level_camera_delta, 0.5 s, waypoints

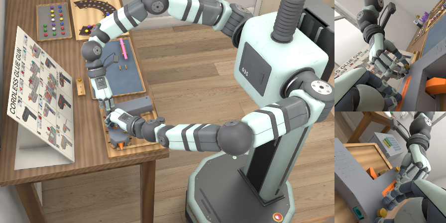R -168 1028 979, 0 100 0, 39 0 -92, 22, tips 12 22 104, 20 57 105, 5 57 105, -8 33 55. L -136 1034 901, -42 86 30, 69 51 -51, 0, tips 11 -40 102, 18 -41 105, 3 -42 105, -11 -42 102. Base. Camera 1096, 3 73 68, 100 -4 0

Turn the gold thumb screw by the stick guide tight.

R496500504500421500490t500505500i500496500m500495500r500500500 L501512498499501497501t503499499i500505498m500503499r500501500 B500499500
